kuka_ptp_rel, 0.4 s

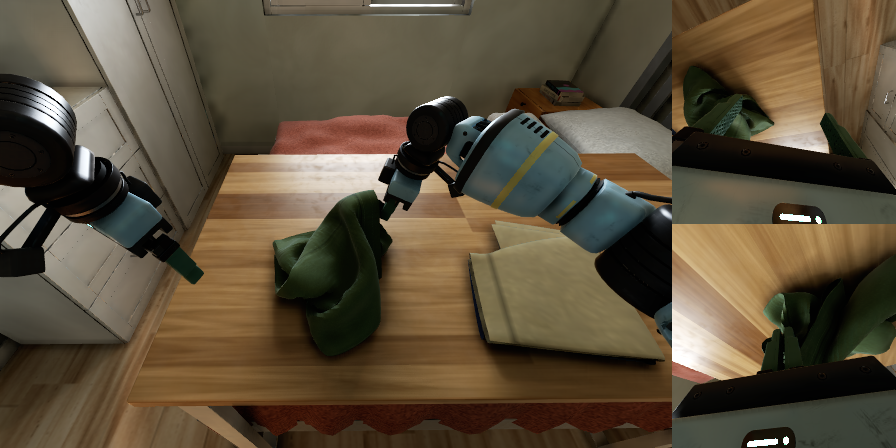R joints 104 22 -71 70 79 -84 -26, 637 -104 99, 11 24 -97, -95 33 -2, 4. L joints 118 59 -79 122 91 -91 34, 455 243 183, 15 -9 -98, 50 87 -1, 110. Torso joints 397. Base. Head 0 45. Camera 199 0 503, 71 0 -71, 0 -100 0

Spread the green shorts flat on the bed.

R: PTP_REL {A1 4.65, A2 2.10, A3 3.68, A4 5.25, A5 3.05, A6 -1.29, A7 7.96}
R: GRIP(2.3)
